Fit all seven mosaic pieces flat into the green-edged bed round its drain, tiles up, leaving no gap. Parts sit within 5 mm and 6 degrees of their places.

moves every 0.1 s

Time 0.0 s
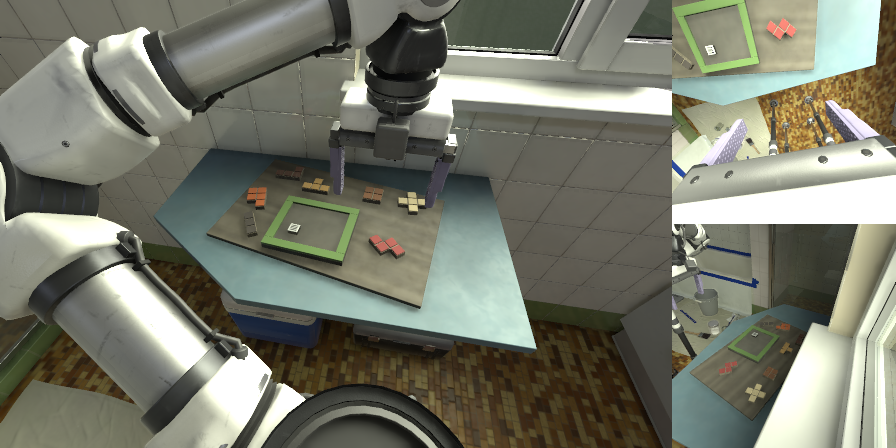C547 R516568324500600500598500479110e437539292

hold
B504503501
B513511504
B525520508
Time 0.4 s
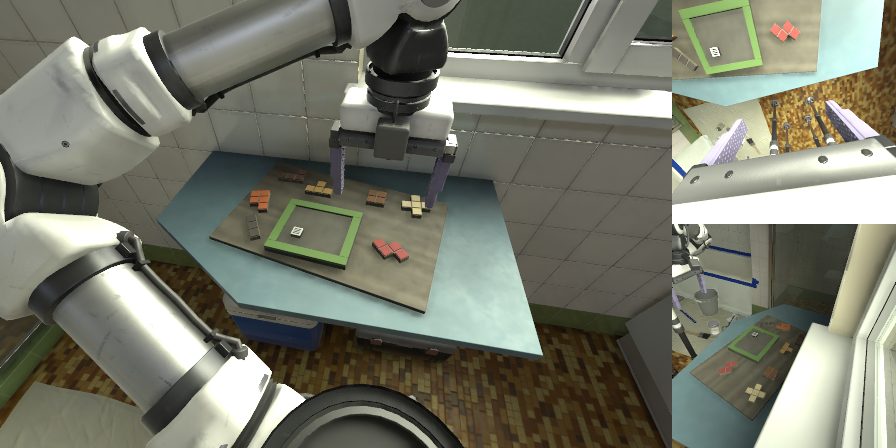C547 R515567328500600500598500480110e437538294

B534528511
B538532512
B537531512
B531526510
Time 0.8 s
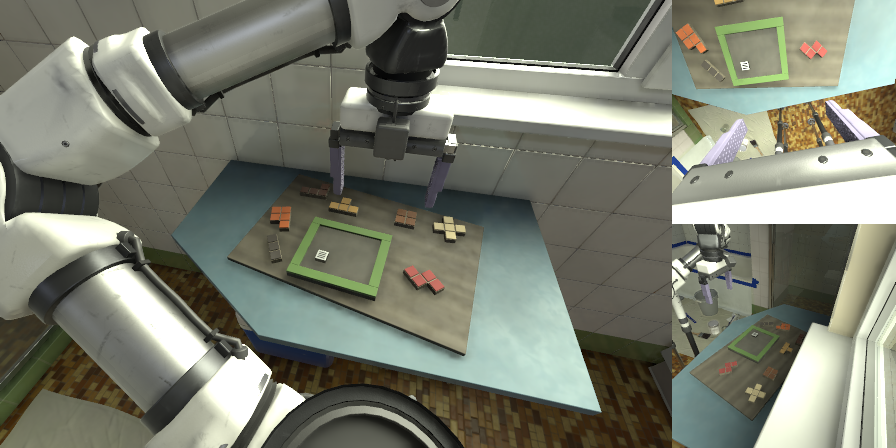C547 R516572326500600500598500479110e438543291

B521517507
B509507503
hold
hold
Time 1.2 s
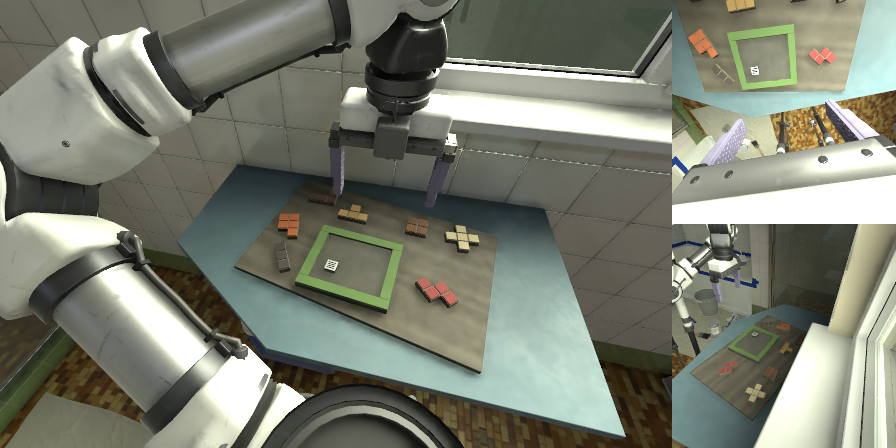C546 R517566325500600500598500478110e437537293

hold
hold
hold
hold
R497503502500497500479
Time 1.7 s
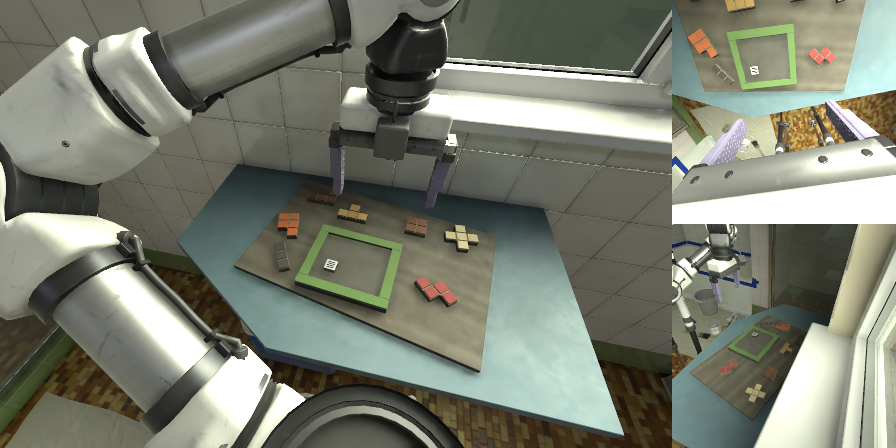C546 R517566325500600500598500478110e437537293

R493509504500491500500
R485519508500481500500
R477528512500471500500
R472533515500465500500e485502475
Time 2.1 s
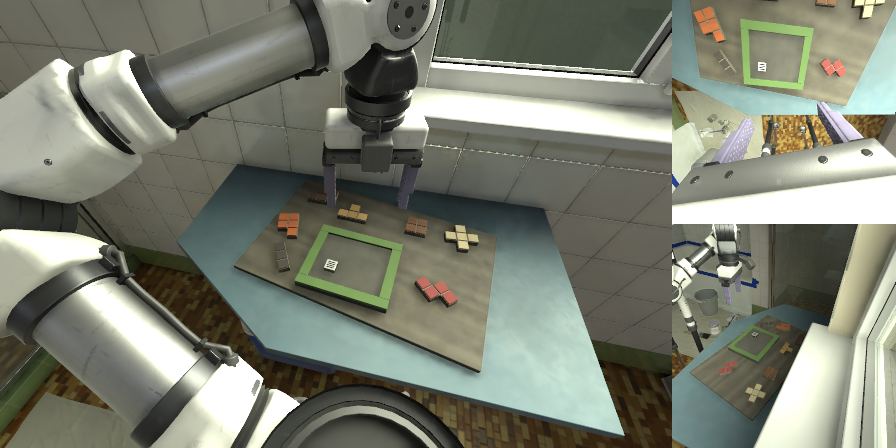C546 R511573328500600500600500506089e433538288

R470535516500463500500
R470536516500463500500
R469537516500463500500e487518489
R469536516501463501500e487521492
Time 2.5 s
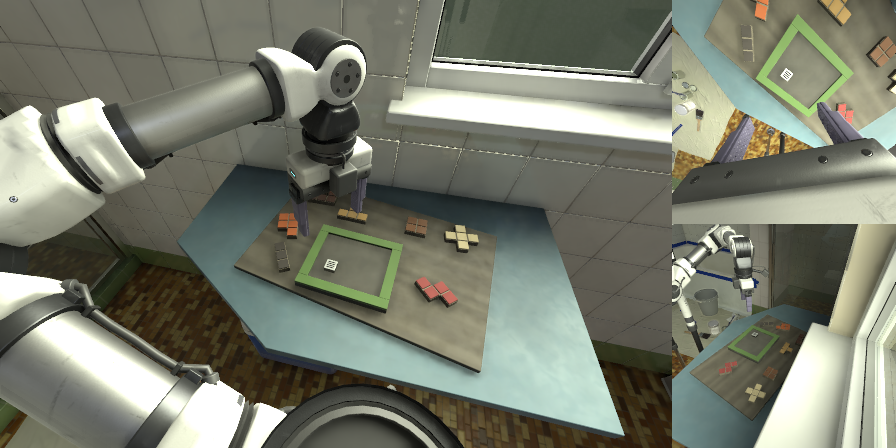C546 R497589336500600500581500558089e427542279

R470536516501462501500e490513490
R470536516500462500500e493507489
R470536517500463500500
R470536517501463500500
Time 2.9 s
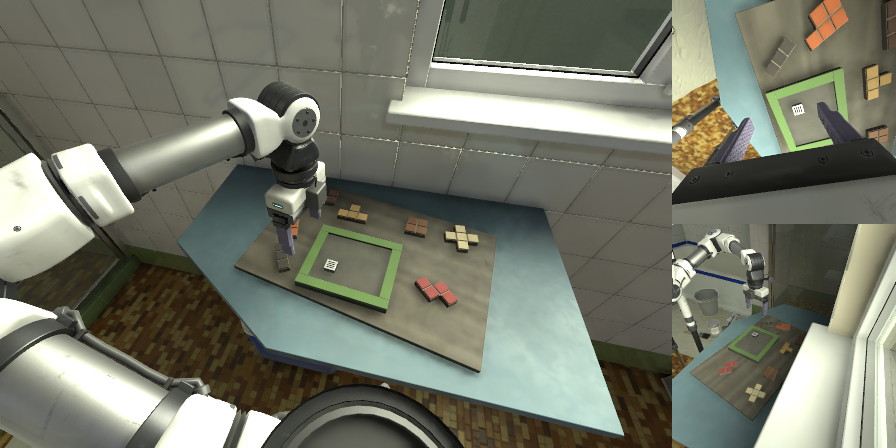C547 R485608343500600499536501593089e425549275

R471535516501463501500
R473533514500465501500
R476529513500469500500
R482523510501478500500
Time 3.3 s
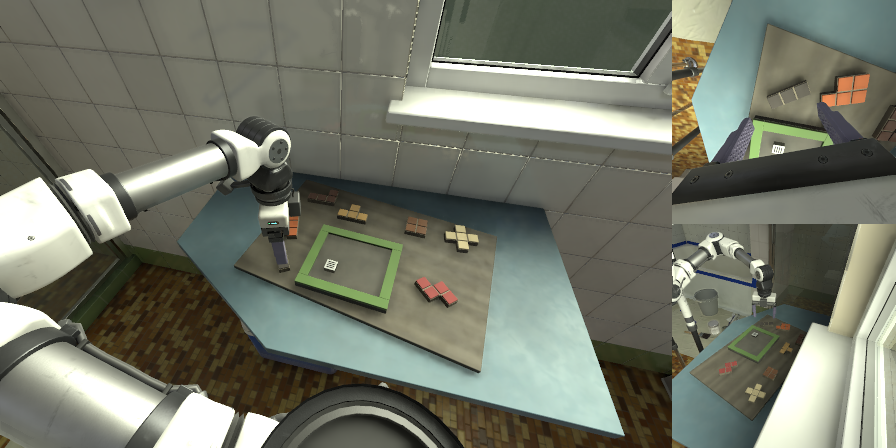C546 R473620350500600499485501599089e422550275

R489516506501487500500
R495509503501494500500
R498504501500498500500
hold
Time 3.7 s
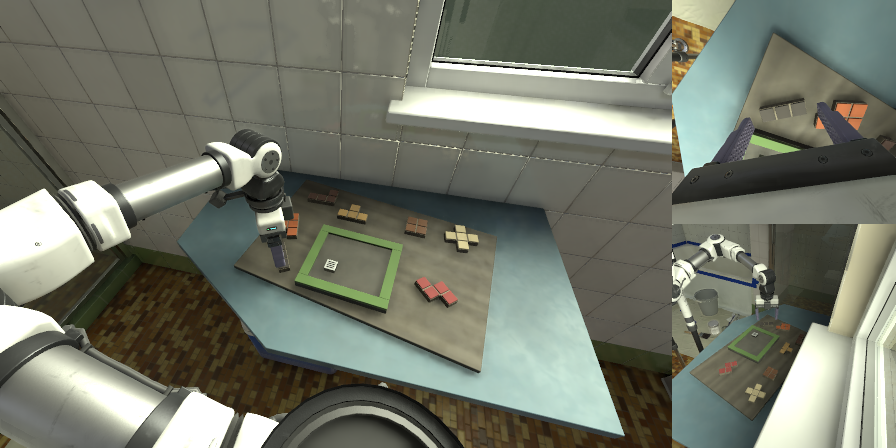C546 R469625351500600500472500596089e421552275

hold
hold
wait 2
R501500499
hold
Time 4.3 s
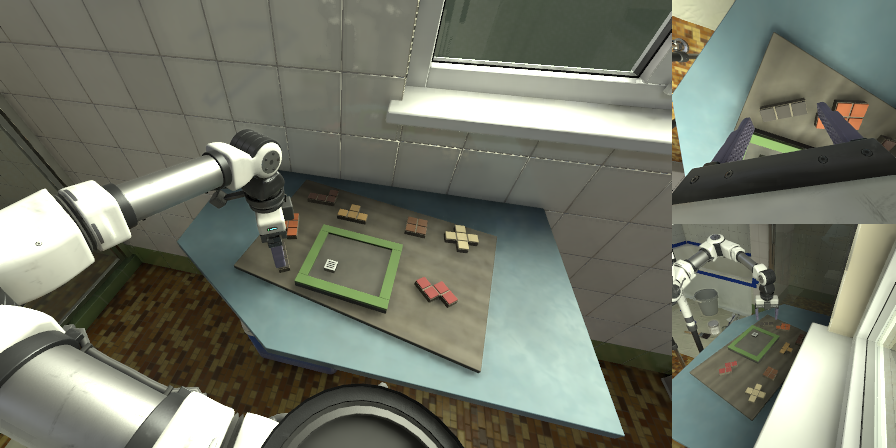C546 R470625351500600500472500596089e421552275

hold
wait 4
R501503500
R503507500
R504511500500501500500
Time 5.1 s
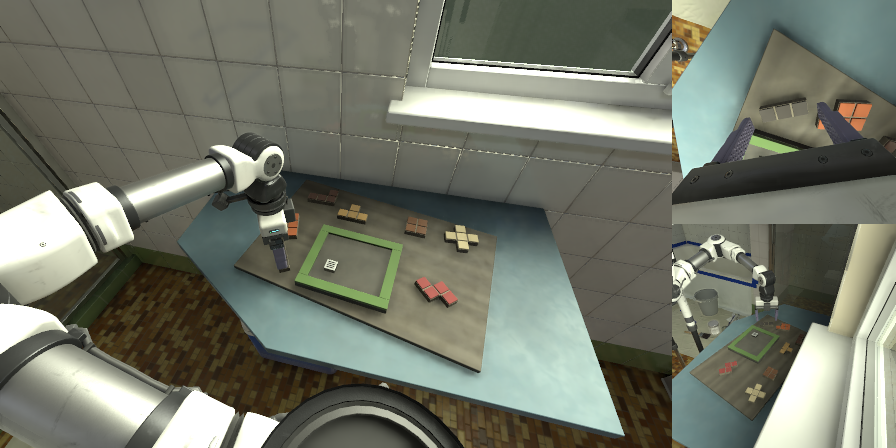C546 R470627351500600500473500596089e421553276

R503513500
R502512500
R501511500
R500508500
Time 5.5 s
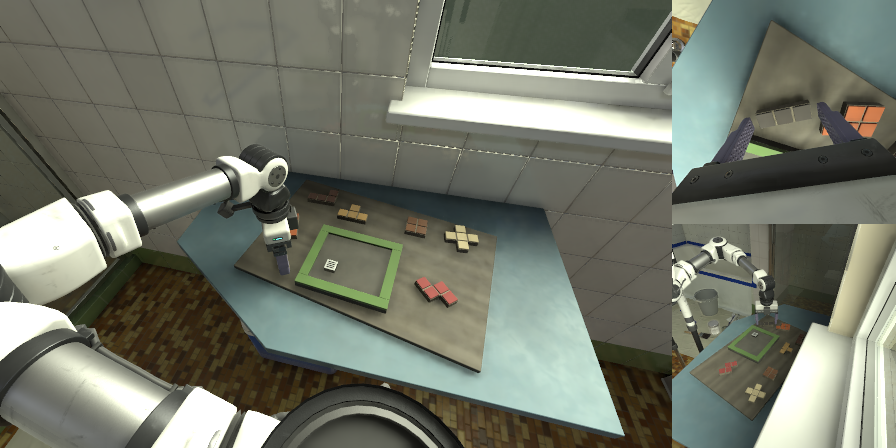C546 R471632351500600500473500596089e421555277

R500505500500500500477
hold
R500501500
R500501500
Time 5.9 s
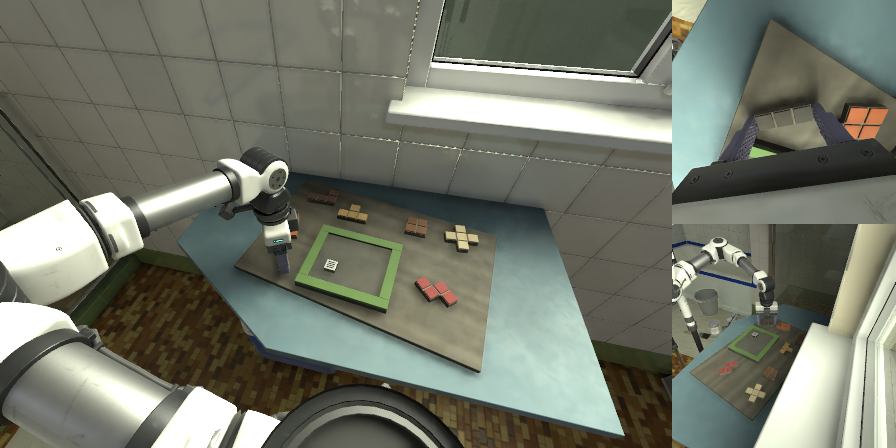C546 R471633351500600500473500596077e421556277

hold
hold
R500493500
R501484500500501500492
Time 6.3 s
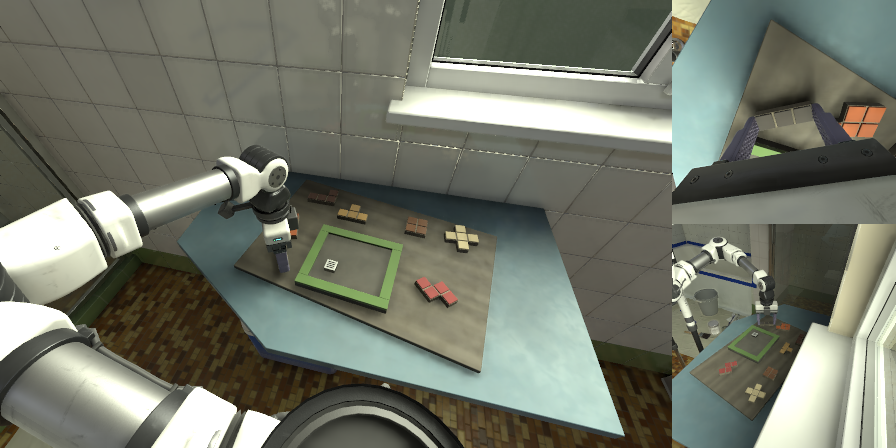C546 R471631351500600500473500596074e421556277

R505475500500502500500
R513471499500504500500
R530477498500509500500
R545488496500514500500
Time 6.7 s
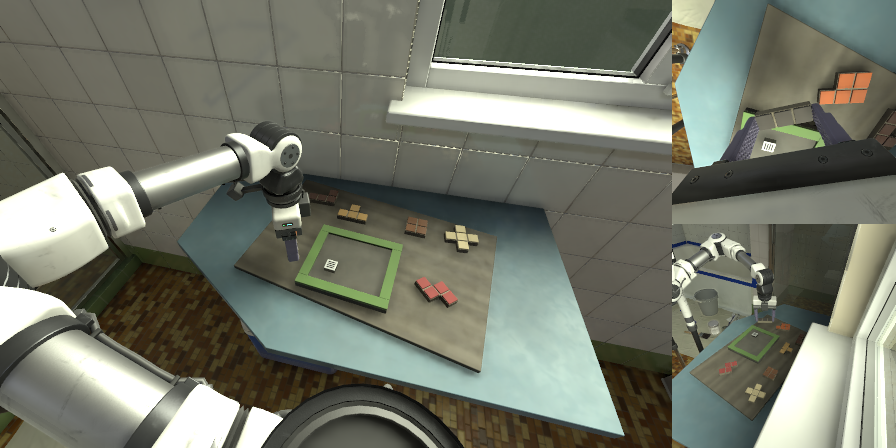C547 R482623350500600500483500598074e425553278

R554495496500517500500
R558499496500518500500
R560501496500518500500
R559503495500518500500
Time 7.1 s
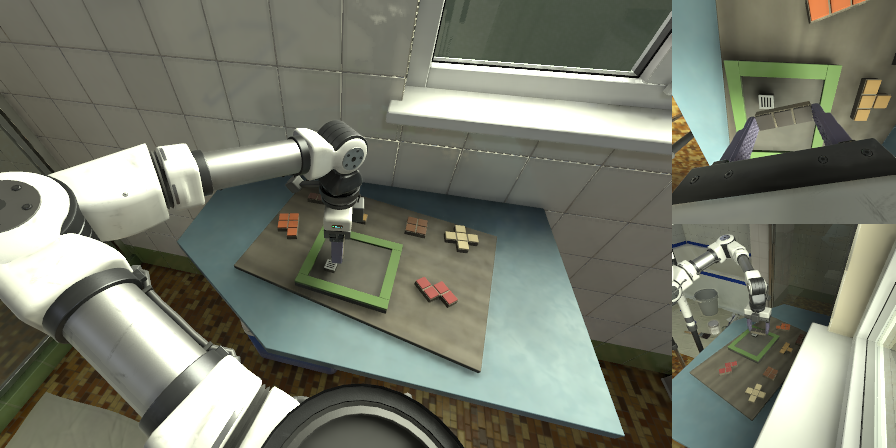C546 R506620348499600500511500599074e431549294

R555506496500517499500
R550508496500516499500
R537508497500512500500
R524506498500507500500
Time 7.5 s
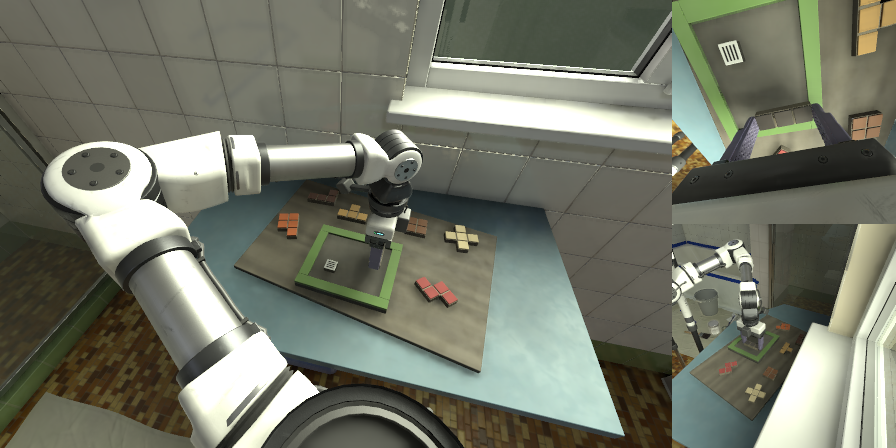C546 R525624346499600500531500595074e442551308

R512504499500504499500
R504502500
hold
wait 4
R500500499
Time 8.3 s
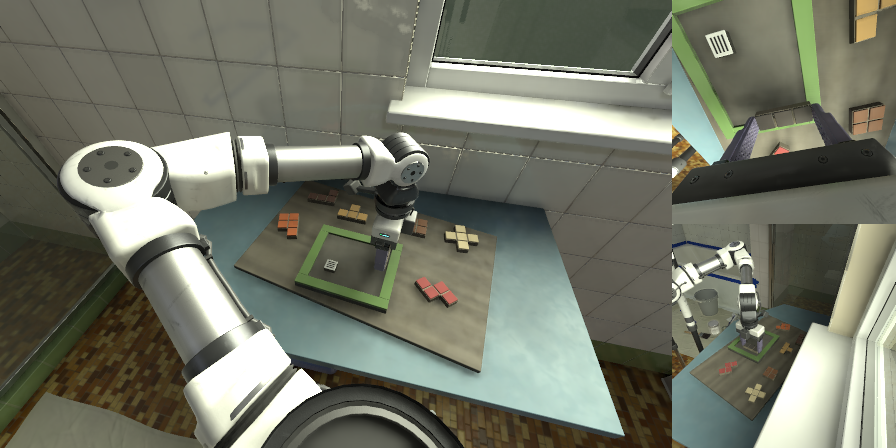C546 R527624346500600500533500594074e444552310

R500501497
hold
R500502499
R500504500
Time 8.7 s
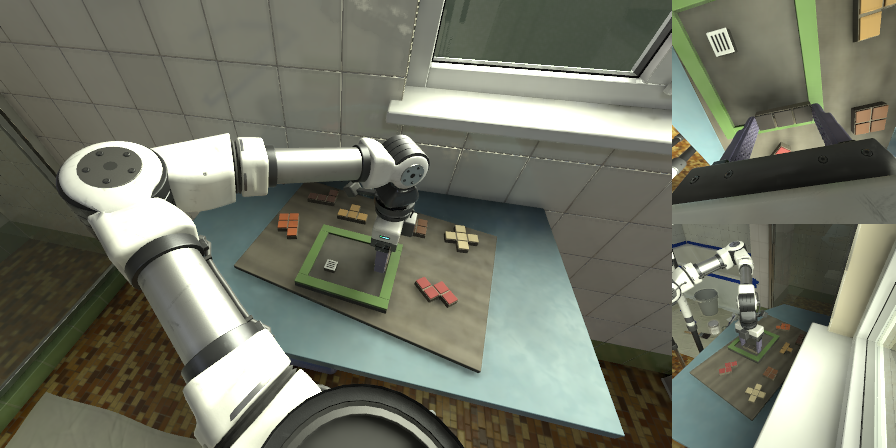C546 R527625345500600500533500594074e444552310

R500507500
R500508500
R500508499
R500506500
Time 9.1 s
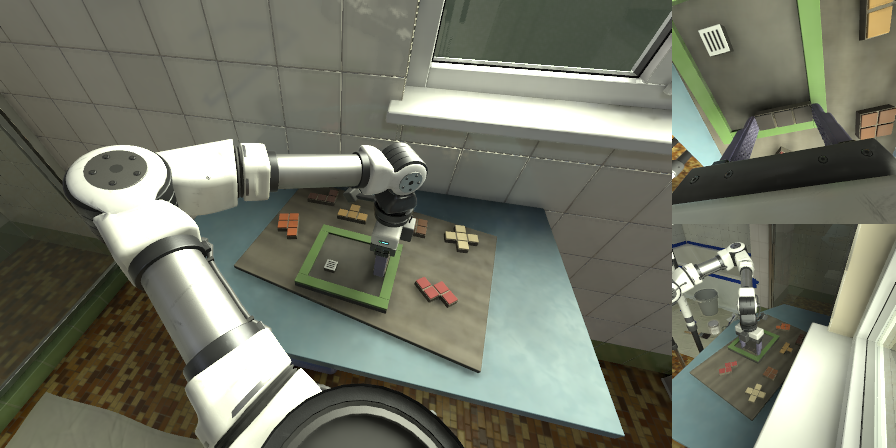C546 R527629345500600500533500594074e444553311

R501504501
hold
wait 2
R499500500500500501510
R500501500500500501509
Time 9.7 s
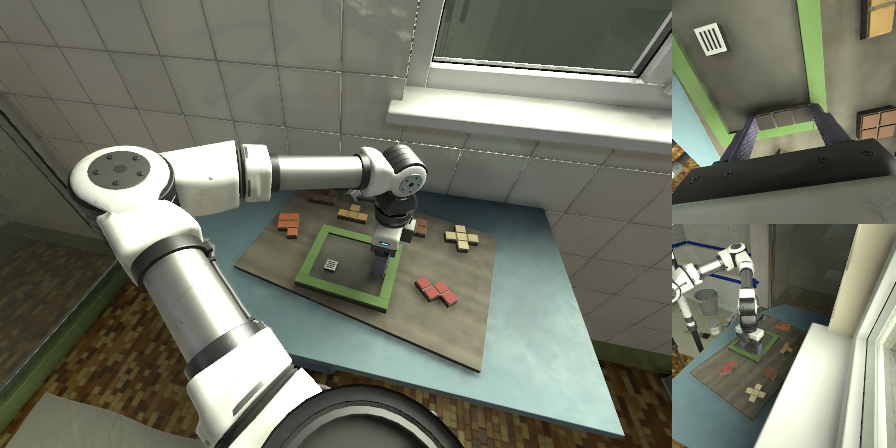C546 R527629345500600500533500594074e444554311

R500501500
hold
hold
hold
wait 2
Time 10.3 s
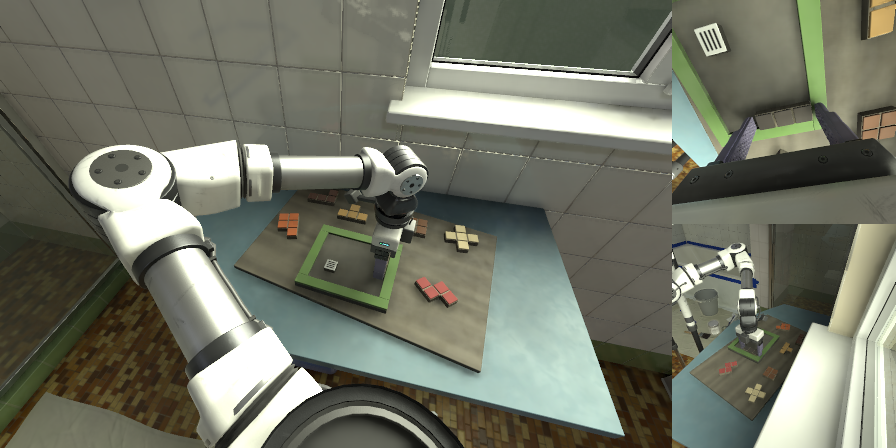C546 R527630345499600500533500594083e445554311

R500494500
R501487500
R504481504
R510480511499500500480
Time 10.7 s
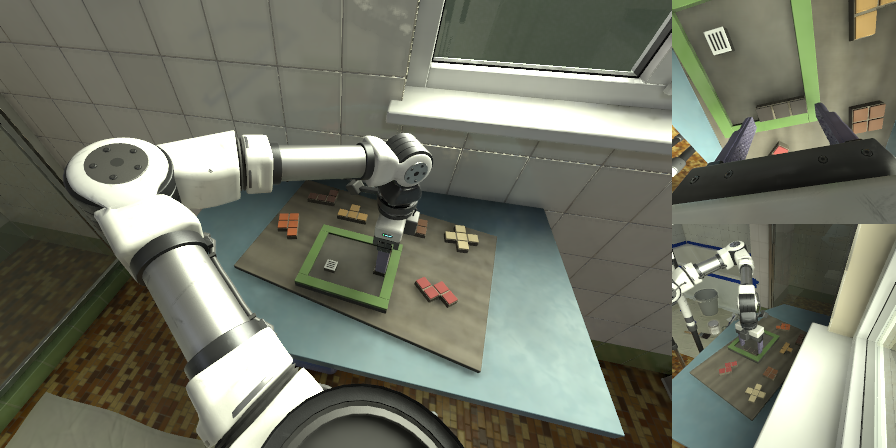C547 R529627346499600500532500595083e447554311

R521487525
R532495538500499500500
R538505544
R538511543501498500500
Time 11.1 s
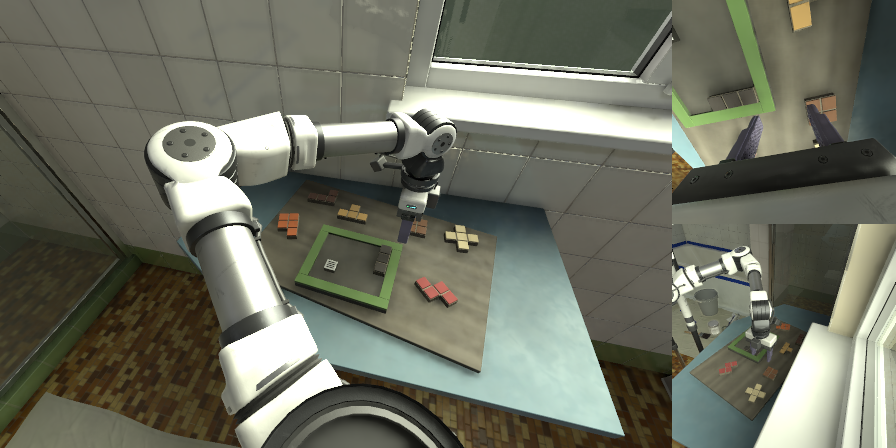C546 R542622363499600499532501595063e459552322

R531513535
R521511526
R511508514
R505504505
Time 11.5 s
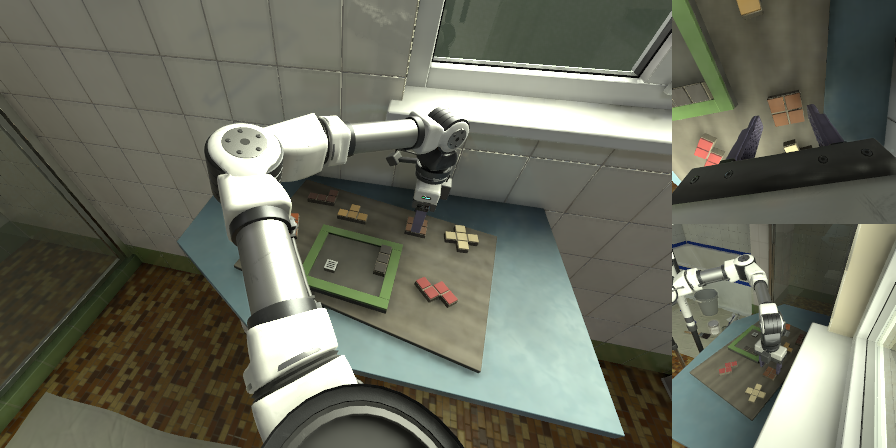C546 R550626372499600500531501595063e471557329

R501501502
R500500501
hold
hold
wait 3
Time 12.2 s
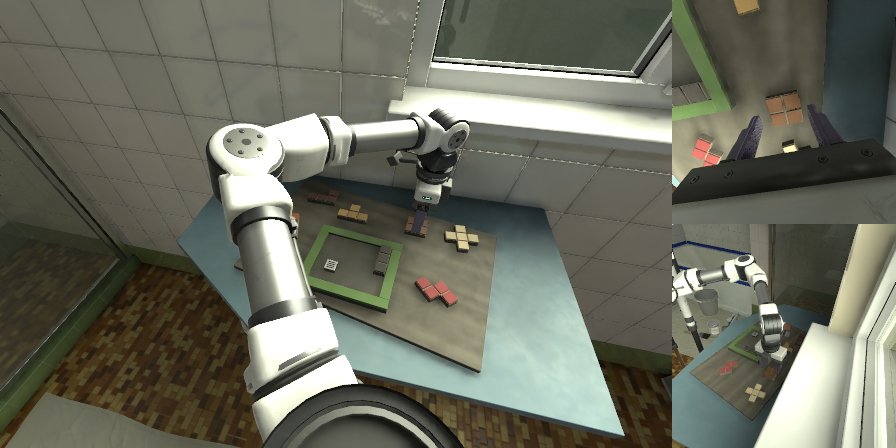C546 R551627372500600500531500595063e471557329

R500505500
R501510500
R501513501
R501512501
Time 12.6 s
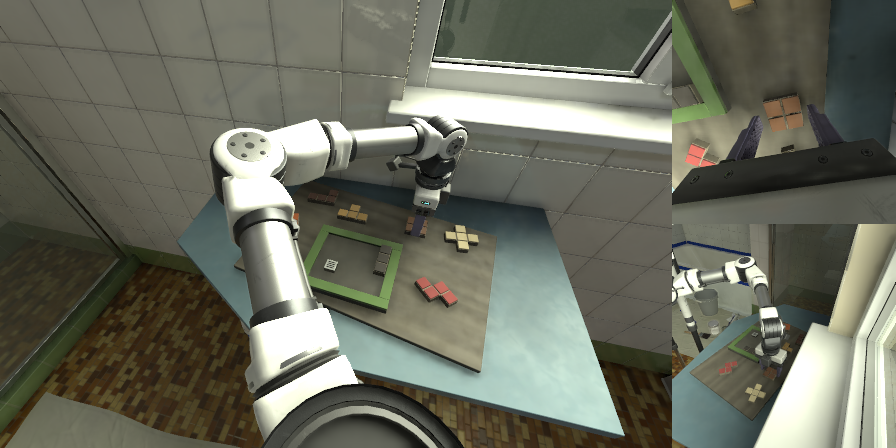C546 R551631372499600500531500595063e472559330

R500509500
R500505500500500500477
R500503500
hold
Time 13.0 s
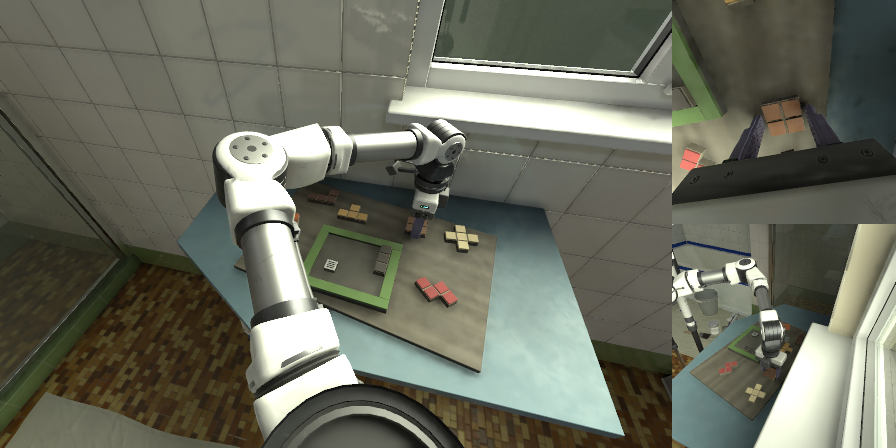C546 R551633372500600500531500595051e472560330

hold
hold
hold
R500492500
R499483500
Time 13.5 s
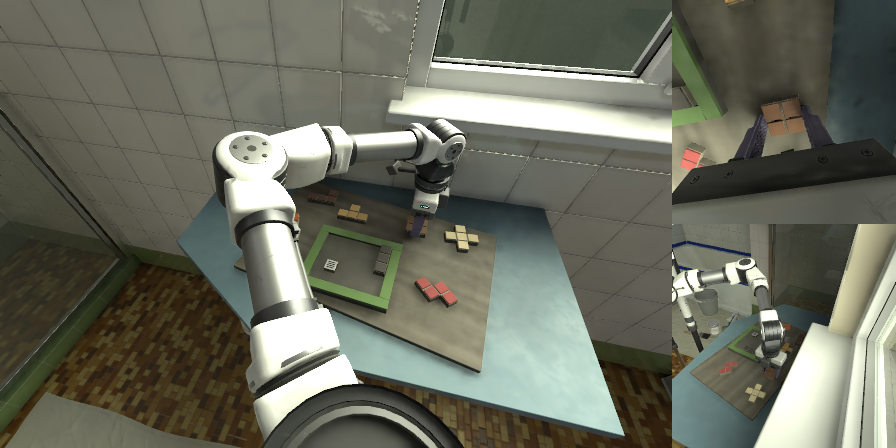C546 R551633372500600500531500595049e472560330

R495475497
R490472493
R478478485
R467488477499501500500
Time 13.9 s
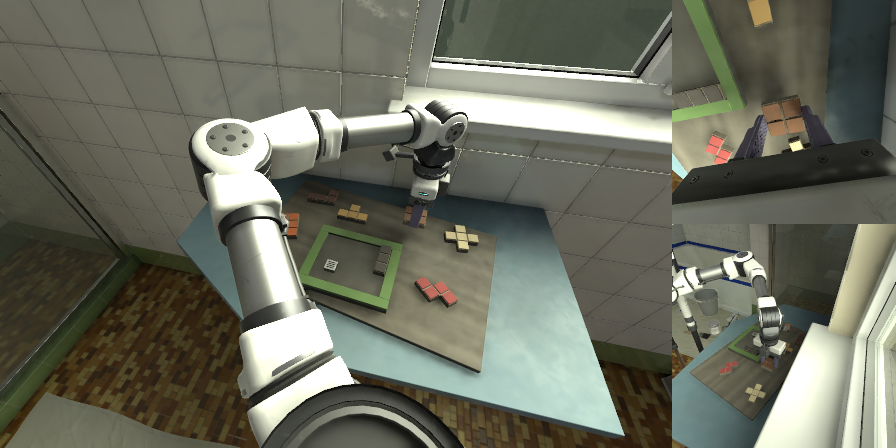C546 R546621369499600500531500595049e466554326

R460496473
R457501471500501500500
R459505472500501500500
R463508475
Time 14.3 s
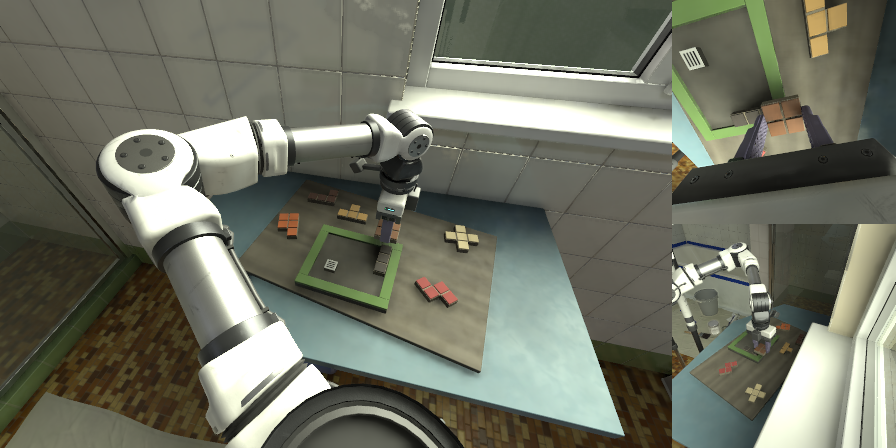C546 R528621357500600501533499595049e448551314

R472508481
R482507488499501500500
R491504494
R497502498
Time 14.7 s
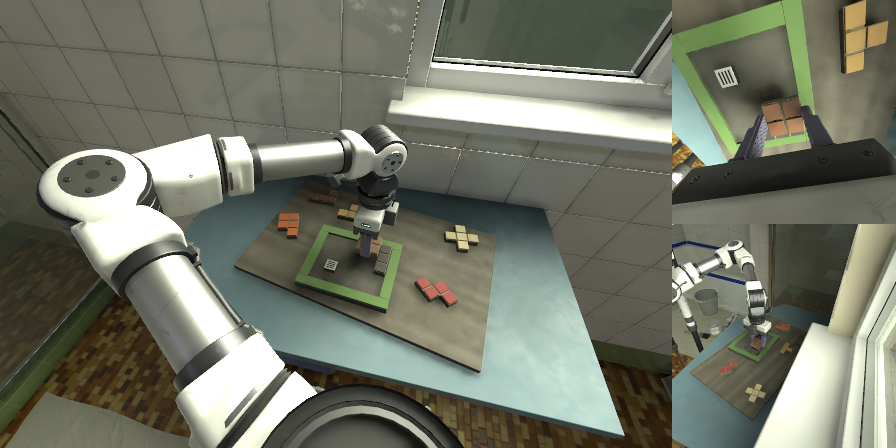C546 R519624351500600500534500594049e441552307

R499501499
hold
hold
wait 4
R500501501
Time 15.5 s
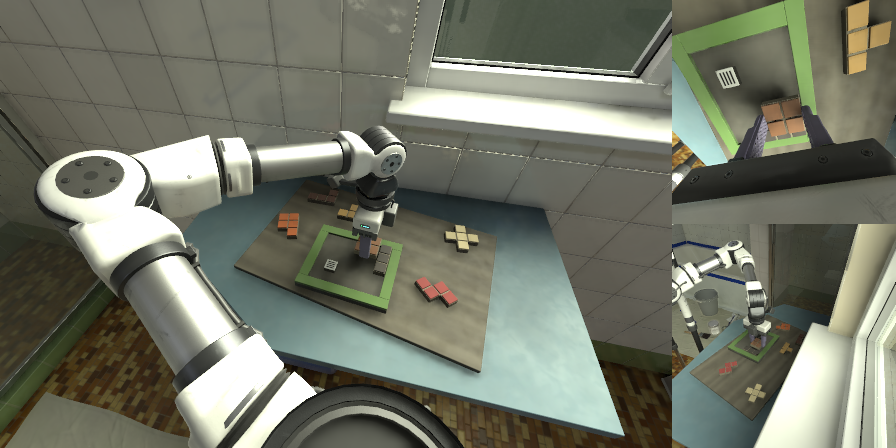C546 R519624351500600500533500594049e441552307

R500503501500500501500
R500506501
R500507500
R500507500
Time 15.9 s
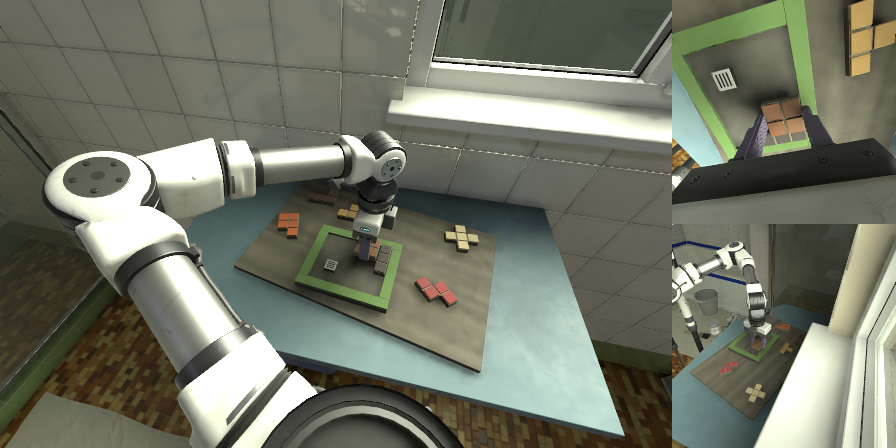C546 R519627351499600500533501594049e441553308

R500507500
R501506500
R501504500
R501502500
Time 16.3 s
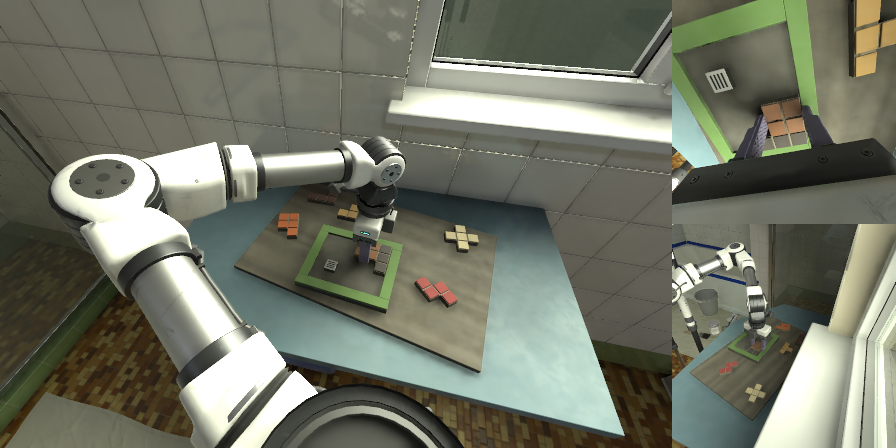C546 R519629351499600500533501594049e441554308

hold
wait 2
R500500500500500500510
R500501500500500500509
hold
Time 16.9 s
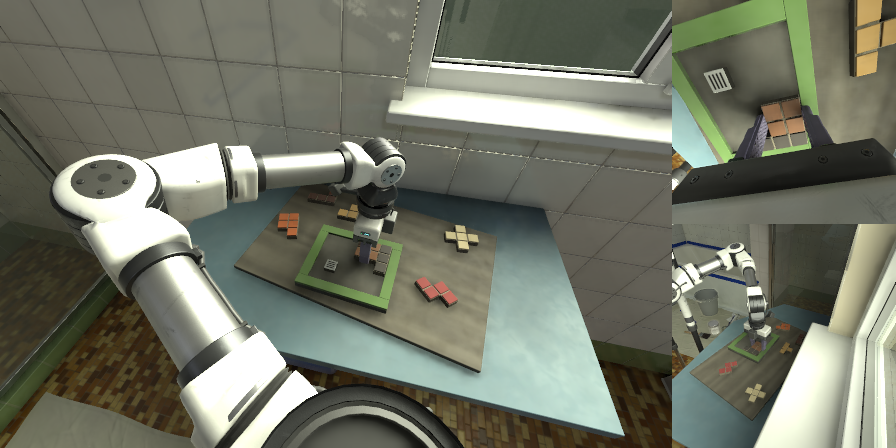C546 R519630351499600500533501594049e441555309

hold
hold
hold
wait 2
R500494500
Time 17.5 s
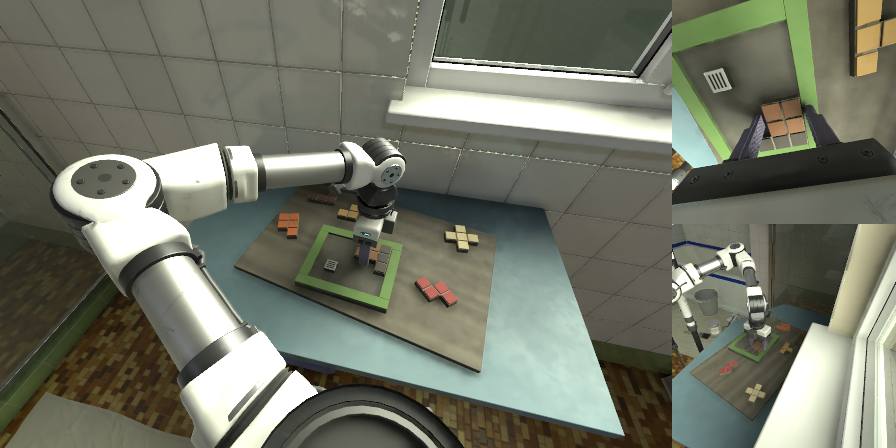C546 R519630351499600500533501594058e441555309

R500487500
R504481498500503500500
R510479493500507500506
R522483484500514500500
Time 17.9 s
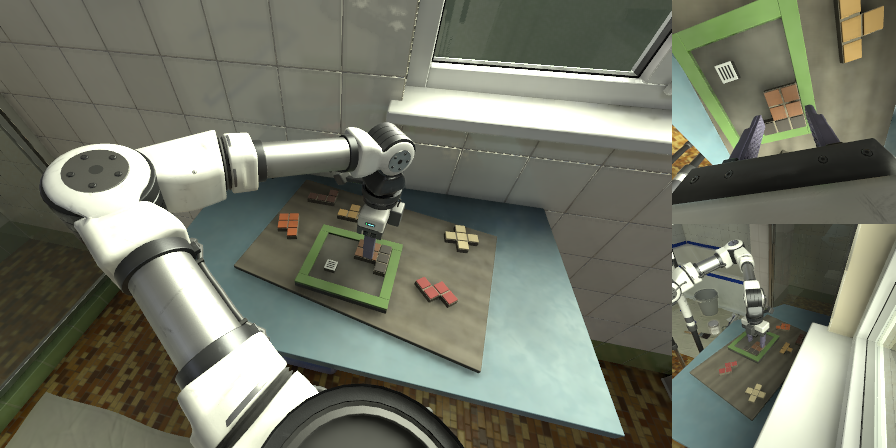C546 R521622350499600500538500592058e442551308

R533491476500521499500
R540499472500526499500
R543503470500528500500
R542508470500528500500
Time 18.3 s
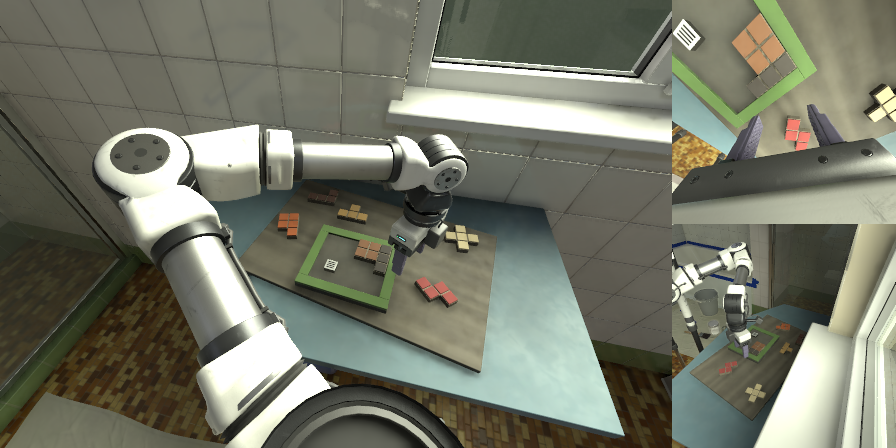C546 R540621336499600501573500569064e450551315

R539512472499526500500
R531513478499520500500
R523511485500514499500
R513506491500508499500
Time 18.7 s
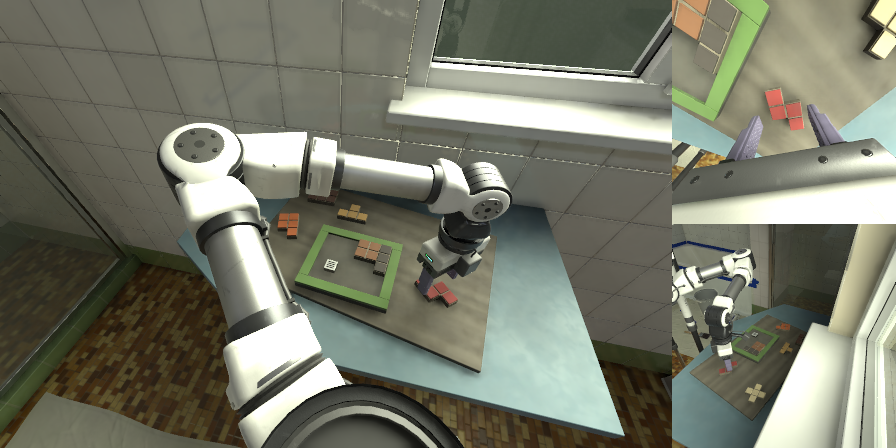C546 R552626328500600500589500546064e461554324

R504503496
hold
R500500500500500500500
hold
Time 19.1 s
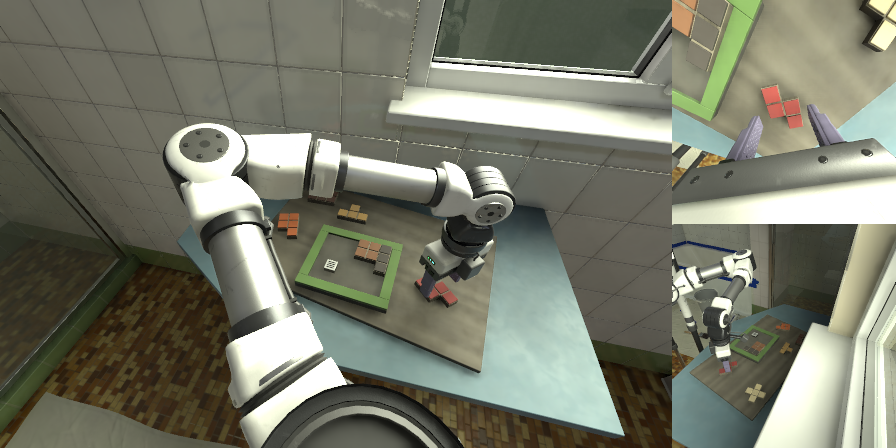C546 R552626327500600500589500545064e462554324

hold
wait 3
R499506501
R499511501
R500512500
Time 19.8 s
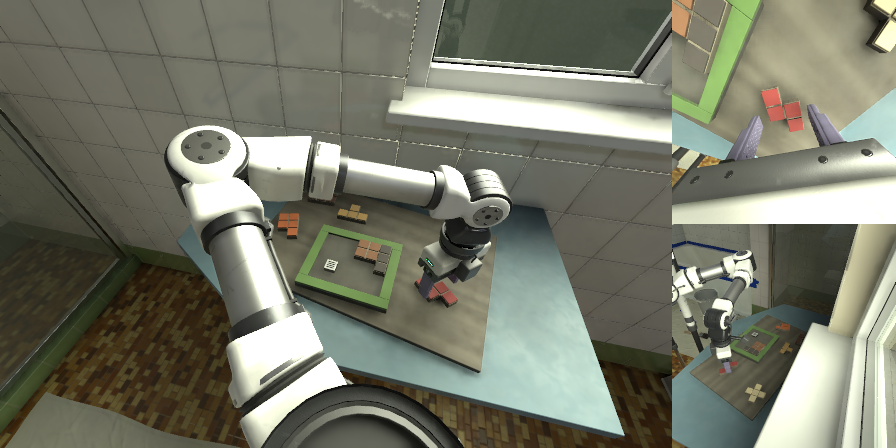C546 R552628327500600500589500545064e462556325

R500511500
R500509500
R500506500500500500477
hold
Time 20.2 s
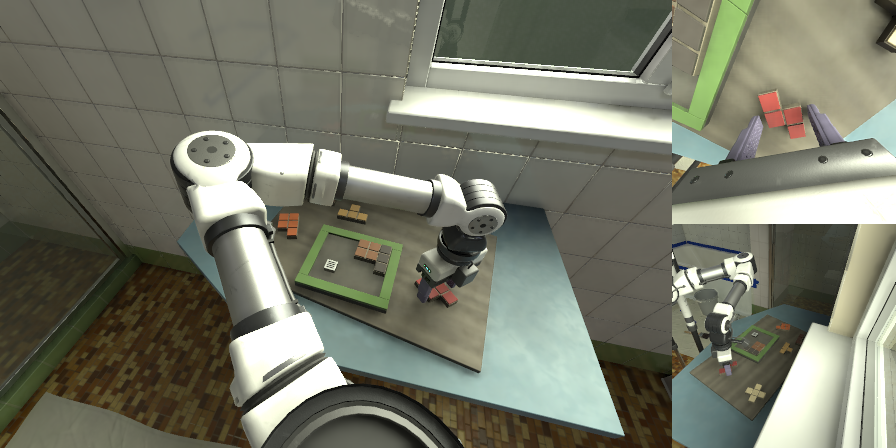C546 R552632327500600500589500545064e463557325

R500501500
hold
hold
hold
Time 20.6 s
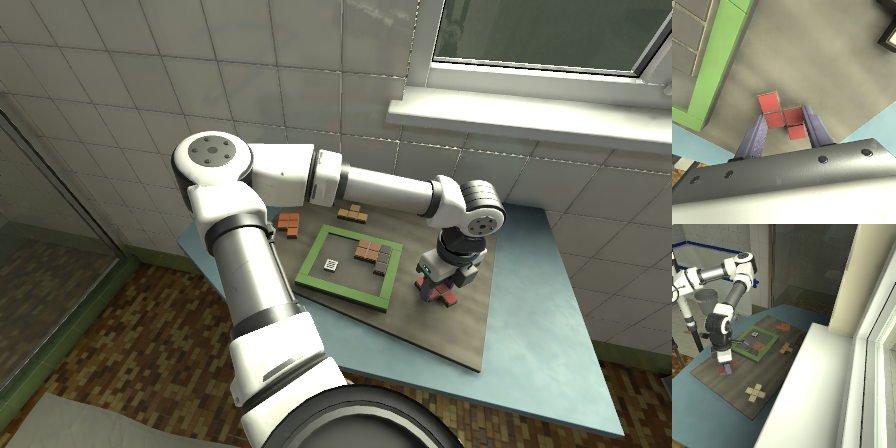C546 R552633327500600500589500545049e463558325

hold
hold
R500492500
R499484501500501500500
R495476501500503500500
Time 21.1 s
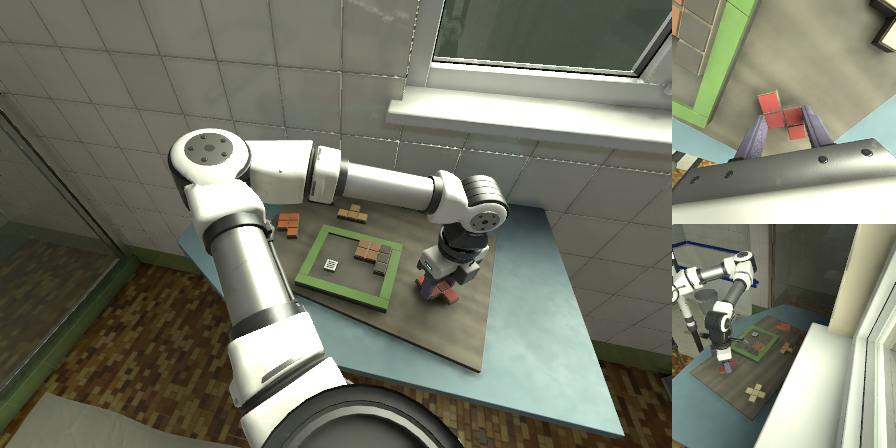C546 R552630327500600500590500544049e462556325

R490471502500507500500
R478477504499516500500
R466488507499524500500
R458497509500529500500
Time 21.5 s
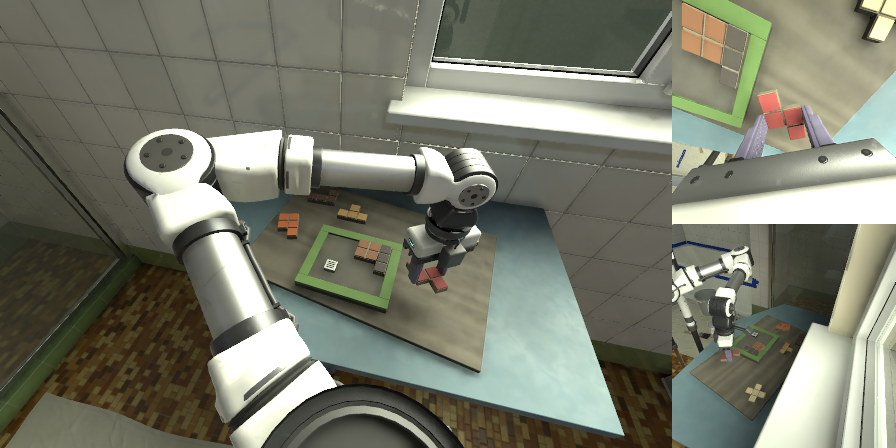C547 R544623330500600500597500524049e454556318

R456502509500531500500
R458505508500530501500
R463508507500527501500
R472508505500521501500
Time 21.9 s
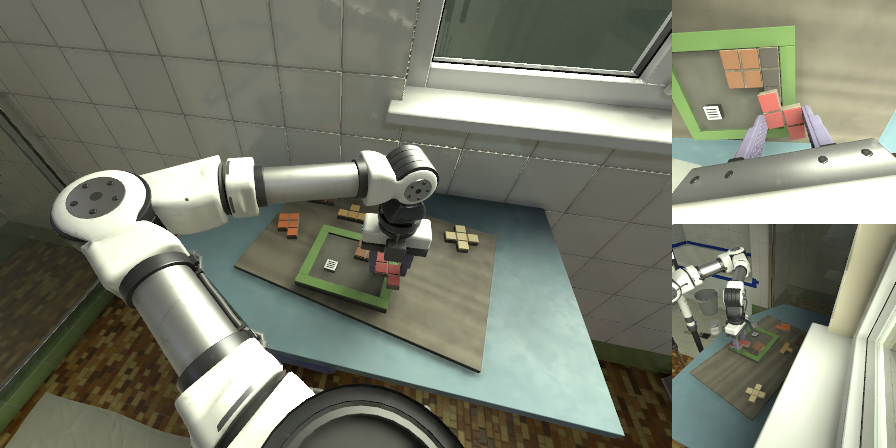C546 R525622333500600500598500479049e438560307

R482507504500514500500
R491504502500507500500
R497502501
hold
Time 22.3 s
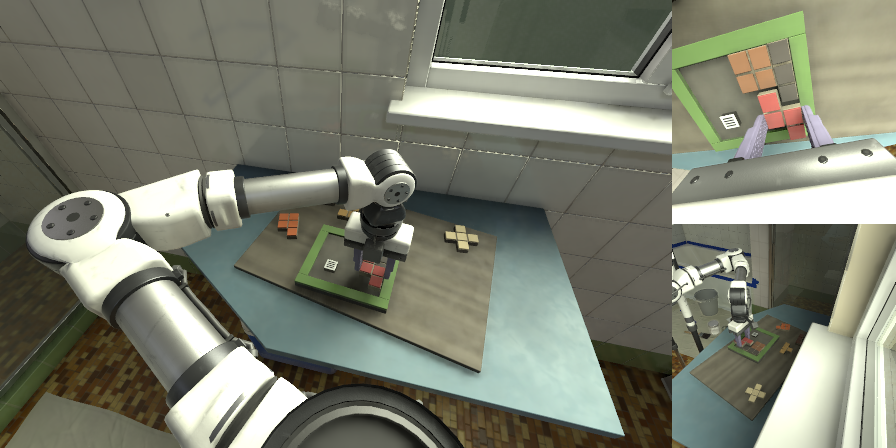C546 R520624334500600500594500467049e434562303

R500500500
hold
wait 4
R500502500
R500504500
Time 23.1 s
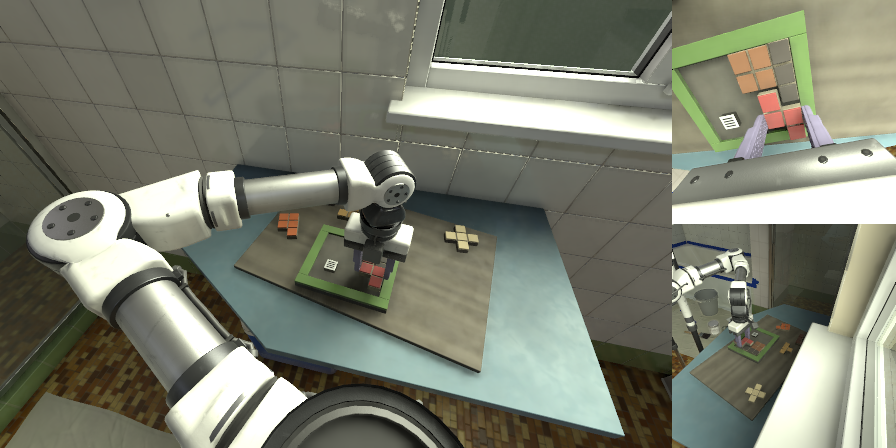C546 R519625334500600500594500467049e434563303

R500505500
R500506500
R500508500
R500508500
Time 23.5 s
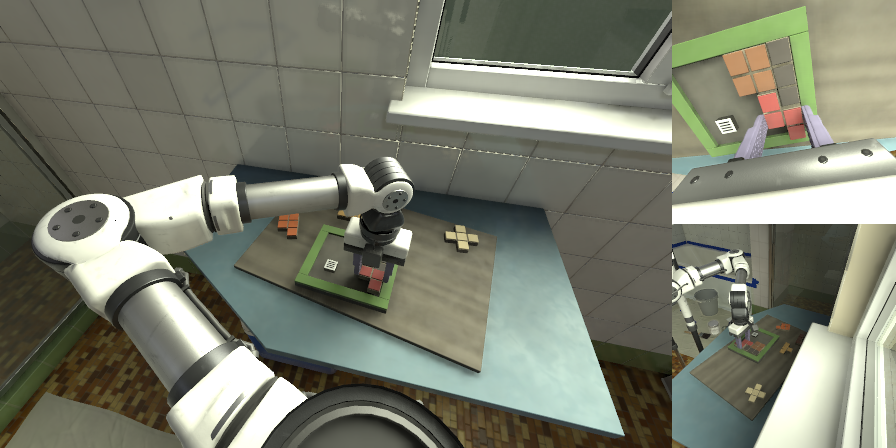C546 R520628334500600500594500467049e434564303

R500506500501500500500
R500504500
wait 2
R500500500
hold
R500500500500500500510
R500500500500500500508
R500501500
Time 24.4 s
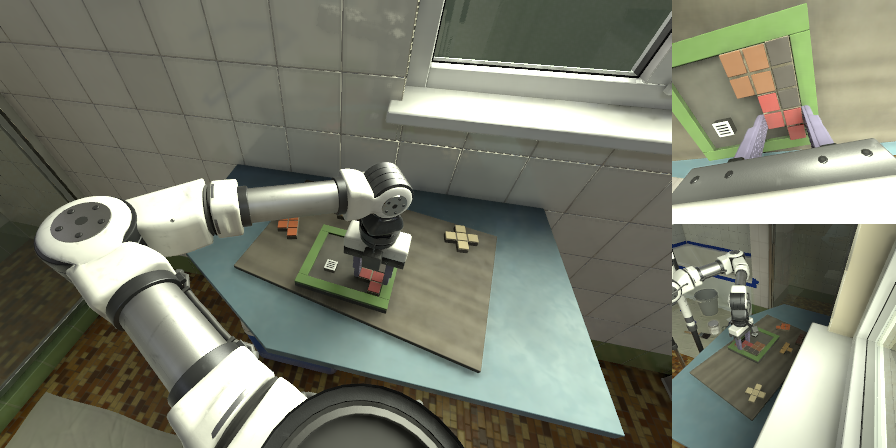C546 R520630334500600501594500467049e434565304

hold
hold
hold
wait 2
R500494500
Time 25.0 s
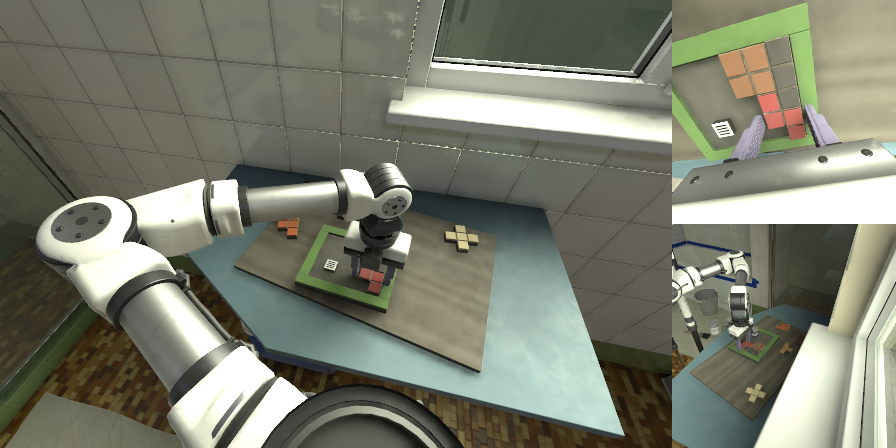C546 R520630334500600501594500467057e434565304

R500487501
R499481504500497500500
R499479509500491500506
R497484520499481500500
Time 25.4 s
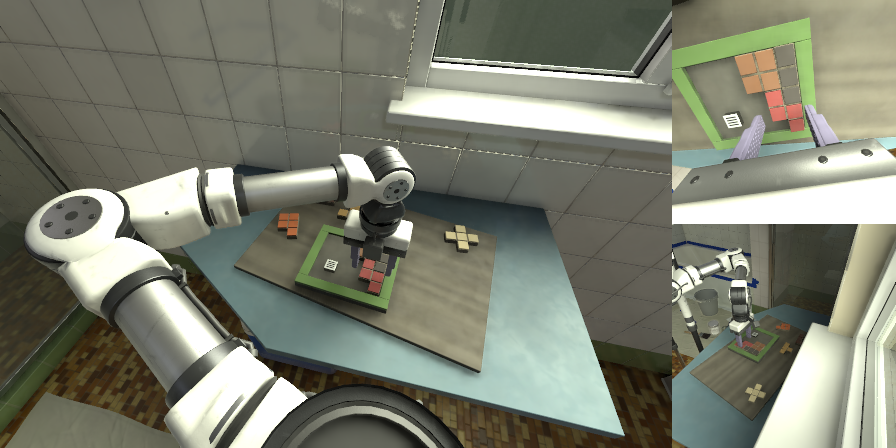C546 R519622336500600501596500473057e434561303

R495491532500471500500
R494496539500465500500
R494499541500462500500
R495500542500461500500
